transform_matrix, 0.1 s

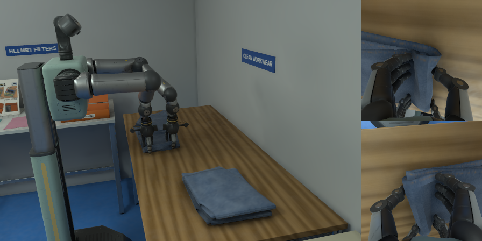R 420 62 823, 3 13 -99, 2 99 13, 58, tips 0 -40 145, 23 36 147, 0 36 146, -23 36 146. L 556 64 822, -3 15 -99, -2 -99 -15, 39, tips 0 25 143, 23 -30 146, 0 -31 146, -23 -31 146. Base. Camera 255 -1683 1558, 19 93 -32, 98 -22 -5
right matrix: -0.999 0.016 0.028 0.420 0.020 0.991 0.131 0.062 -0.026 0.132 -0.991 0.823; gripper: 0.058; thumb: 0.000 -0.040 0.145; index: 0.023 0.036 0.147; middle: 0.000 0.036 0.146; ring: -0.023 0.036 0.146
left matrix: 0.999 -0.018 -0.033 0.556 -0.013 -0.989 0.148 0.064 -0.035 -0.147 -0.988 0.822; gripper: 0.039; thumb: 0.000 0.025 0.143; index: 0.023 -0.030 0.146; middle: 0.000 -0.031 0.146; ring: -0.023 -0.031 0.146
base: 0.000 0.000 0.000

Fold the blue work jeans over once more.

right matrix: -0.999 0.025 0.028 0.420 0.028 0.990 0.136 0.065 -0.024 0.137 -0.990 0.820; gripper: 0.049; thumb: 0.000 -0.035 0.145; index: 0.023 0.031 0.147; middle: 0.000 0.031 0.146; ring: -0.023 0.032 0.147
left matrix: 0.999 -0.018 -0.033 0.556 -0.013 -0.988 0.157 0.067 -0.036 -0.156 -0.987 0.820; gripper: 0.035; thumb: 0.000 0.026 0.144; index: 0.023 -0.027 0.145; middle: 0.000 -0.028 0.146; ring: -0.023 -0.028 0.146
